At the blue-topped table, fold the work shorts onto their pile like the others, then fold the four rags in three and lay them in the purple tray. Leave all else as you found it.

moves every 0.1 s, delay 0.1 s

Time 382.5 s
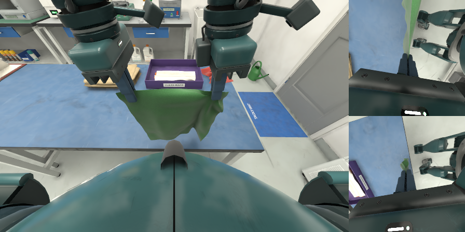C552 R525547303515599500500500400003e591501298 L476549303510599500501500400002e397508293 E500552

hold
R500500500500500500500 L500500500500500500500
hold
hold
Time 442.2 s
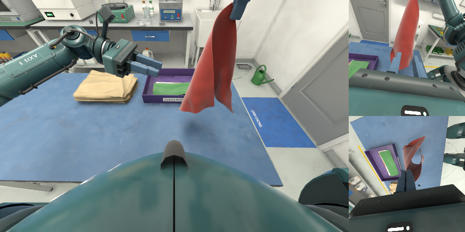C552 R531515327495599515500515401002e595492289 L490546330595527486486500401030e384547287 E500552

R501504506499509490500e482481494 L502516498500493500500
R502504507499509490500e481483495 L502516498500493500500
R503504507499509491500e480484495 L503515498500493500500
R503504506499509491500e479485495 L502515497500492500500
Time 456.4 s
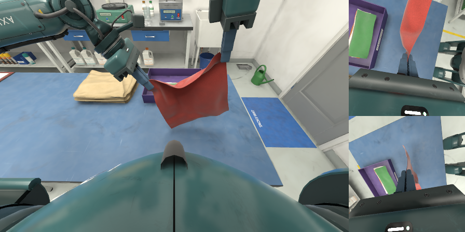C552 R532537325516599504491505401002e584477280 L481559326550587502503500400002e388520289 E500552

R498506479498497505500e518506496 L490484478500501516500
R498506479498497505500e519509498 L490484478499501516500
R498506480498497505500 L490485478499501516500
R498506480498497505500 L489485478500501516500e512475497
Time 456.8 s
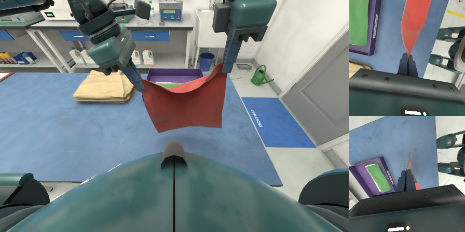C552 R532539316509600502496502400002e591479278 L476552317528596501502500400002e392510289 E500552

R498506479499497505500 L489484477500501516500e512475496
R499506479499498505500 L490484478500501516500e514475496
R499505483498498505500 L492486481499501513500e512477494
R499502491 L495492490499500507500
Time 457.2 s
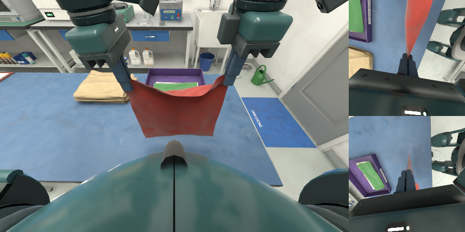C552 R531542308501600501499501400002e597481275 L472545308506600501500501400002e397500288 E500552

R499501497
hold
hold
hold
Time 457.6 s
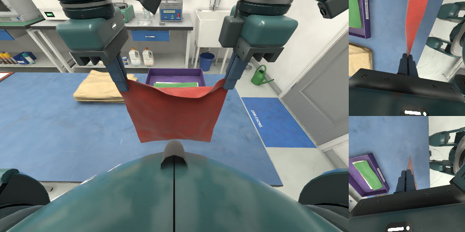C552 R531542306500600500500500400002e599482274 L471544306502600500501500400002e399496286 E500552

hold
L501500500
L501500499
hold
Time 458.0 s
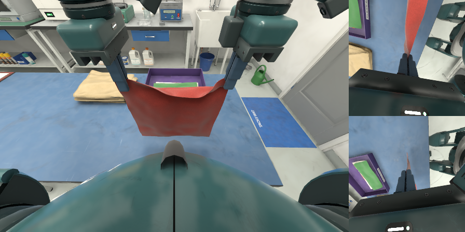C552 R531542306500600500500500400002e599482274 L472544306502600500501500400002e399496286 E500552

hold
hold
hold
hold
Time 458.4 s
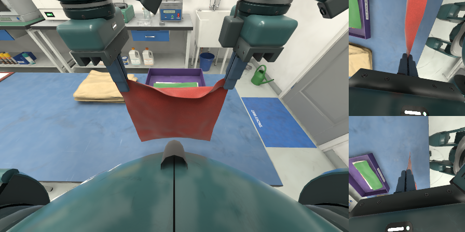C552 R531542306500600500500500400002e599482274 L472544306502600500501500400002e399496286 E500552

hold
hold
hold
hold
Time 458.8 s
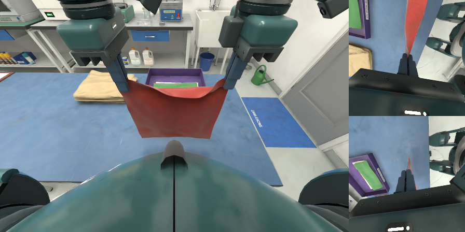C552 R531542306500600500500500400002e599482274 L472544306502600500501500400002e399496286 E500552

hold
hold
hold
hold
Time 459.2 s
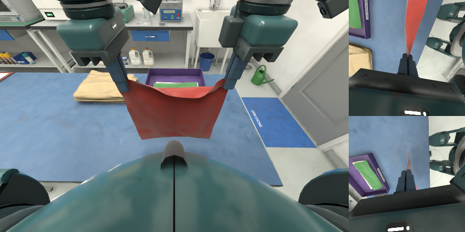C552 R531542306500600500500500400002e599482274 L472544306502600500501500400002e399496286 E500552

hold
hold
hold
hold
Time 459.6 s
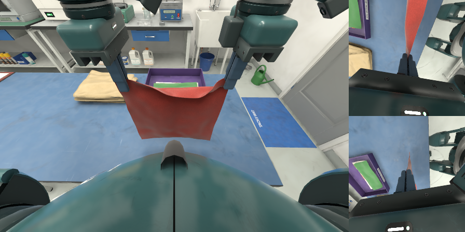C552 R531542306500600500500500400002e599482274 L472544306502600500501500400002e399496286 E500552

hold
hold
hold
R501500498500500501500 L499500498
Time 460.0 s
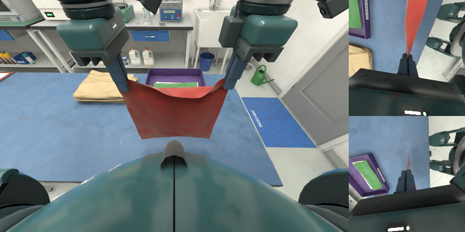C552 R531542306500600500500500400002e599482274 L472544306502600500501500400002e399496286 E500552

R502500495500500503500 L498500495500501499500
R503499494500500503500 L497500494500501498500
R503499494500500503500 L497500495500500498500
L498500497
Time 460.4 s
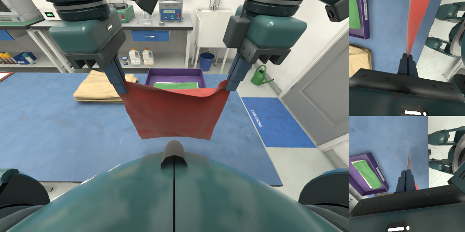C552 R532542304496600500500500400002e601483273 L471544304504600500500500400002e397497285 E500552

hold
hold
hold
hold
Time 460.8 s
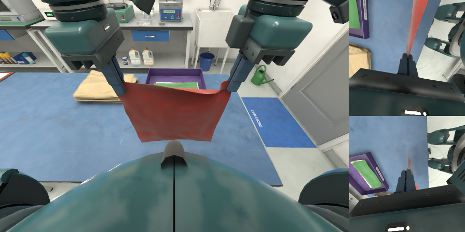C552 R532542304495600500500500400002e603484272 L470544304505600500500500400002e396497285 E500552

hold
B498500500
B489500500
R500500499 B474499500
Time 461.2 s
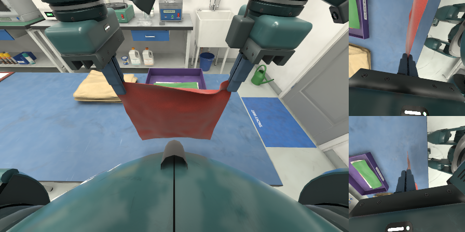C552 R532542304495600500500500400002e603484272 L470544303504600500500500400002e396497285 E500552

B459498500
B449498500
B447498500
R500500500 B452498499
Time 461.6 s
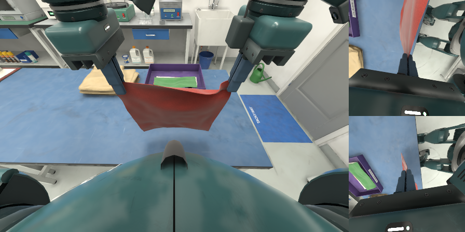C552 R532542304495600500500500400002e602484275 L470544304504600500500500400002e396497288 E500552

B463499499
B479499500
hold
hold
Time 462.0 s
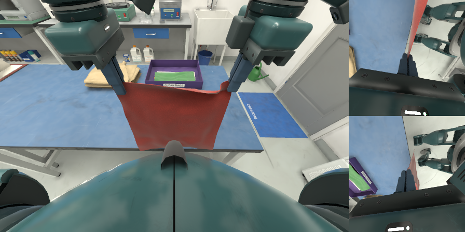C551 R532542304495600500500500400002e603484273 L470543304504600501500501400002e396497286 E500552

hold
hold
hold
hold
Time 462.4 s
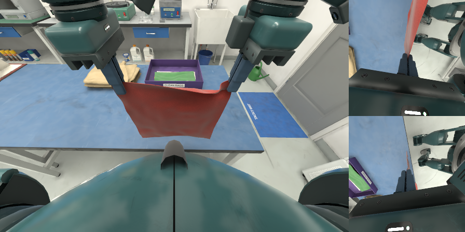C552 R532542304495600500500500400002e603484272 L470544304505600500500500400002e396497285 E500552

L500500500
hold
hold
hold
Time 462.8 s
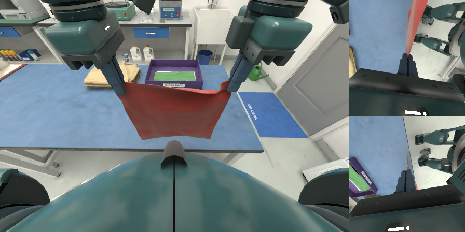C552 R532542304495600500500500400002e603484272 L470544303504600500500500400002e396497285 E500552

hold
hold
hold
hold
